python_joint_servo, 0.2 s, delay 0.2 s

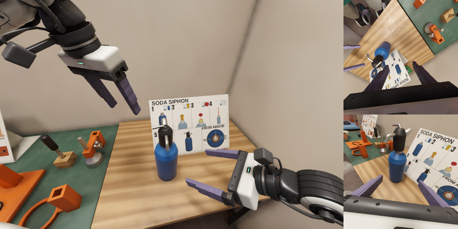R joints 51 56 -65 135 -117 43 8, 386 -12 162, 31 76 -56, 92 -38 -1, 128. L joints 123 61 -83 118 -72 102 -127, 399 250 354, 30 -4 -95, 13 99 0, 84. Torso joints 319. Base. Camera 153 25 543, 77 22 -60, 28 -96 0
right.servo_j([0.884, 0.981, -1.132, 2.361, -2.037, 0.751, 0.132])
right.gripper.move(0.128)
left.servo_j([2.141, 1.057, -1.450, 2.060, -1.260, 1.782, -2.212])
left.gripper.move(0.084)
torso.move(0.319)
base.move(0.000, 0.000, 0.000)

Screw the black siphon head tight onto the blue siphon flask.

right.servo_j([0.888, 0.984, -1.132, 2.359, -2.026, 0.755, 0.125])
left.servo_j([2.126, 1.237, -1.434, 2.113, -1.320, 1.818, -2.251])
